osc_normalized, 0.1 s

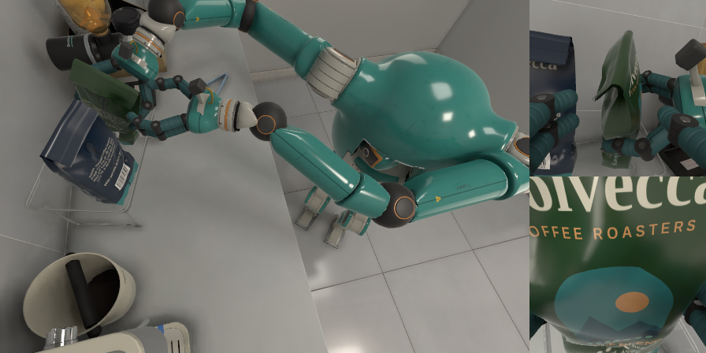R 479 -575 231, 91 -4 -42, 16 -88 44, 92, tips 0 -58 145, 12 52 146, -12 50 146. L 448 -473 285, 38 -93 -1, -92 -38 5, 69, tips 0 44 146, 12 -42 147, -12 -42 147. Camera 633 -111 678, -40 -21 -89, -53 85 4

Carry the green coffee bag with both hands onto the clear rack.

[0.008, -0.037, -0.011, 0.089, 0.026, -0.004, -0.21, 0.000, 0.000, 0.000, 0.000, 0.000, 0.000, 0.000, 0.000, 0.000, -0.025, 0.075, 0.002, 0.000, 0.000, 0.000, -0.11, 0.000, 0.000, 0.000, 0.000, 0.000, 0.000, 0.000, 0.000, 0.000]
